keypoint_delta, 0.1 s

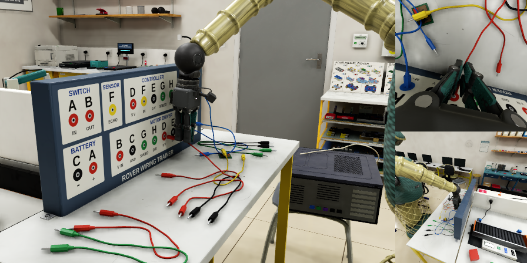R -36 293 1068, -6 100 2, -45 -1 -90, 7. Camera 1233, 0 25 97, 100 -1 0

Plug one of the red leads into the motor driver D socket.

R497499501502501505498500497
